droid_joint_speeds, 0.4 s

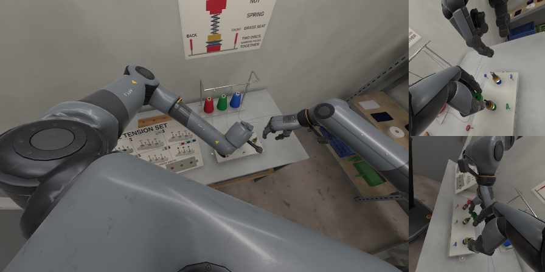R joints 37 62 -48 111 97 -64 -53, 485 -147 201, 0 -1 -100, -10 100 -1, 21, tips 17 21 124, 26 72 125, 6 44 75, -13 40 67. L joints 63 36 -102 110 16 -68 105, 470 -37 128, 1 -1 -100, -99 16 -1, 17, tips 18 -29 124, 25 -62 124, 6 -63 125, -14 -43 56. Torso joints 855. Base. Head 22 62. Camera 110 24 741, 44 17 -88, 37 -93 0

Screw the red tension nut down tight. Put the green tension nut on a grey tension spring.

[0.00, 0.00, 0.00, 0.00, 0.00, 0.00, 0.00, 0.78, 0.000, 0.000, 0.000, 0.000, 0.000, 0.000, 0.000, 0.000, 0.000, 0.000, 0.000, 0.000, -0.04, -0.03, -0.02, -0.06, -0.05, 0.03, 0.01, 0.98, -0.002, 0.001, 0.002, 0.000, 0.000, 0.000, 0.000, 0.000, 0.000, 0.000, 0.000, 0.000, 0.000, 0.000, 0.000, 0.000, 0.00, 0.00]
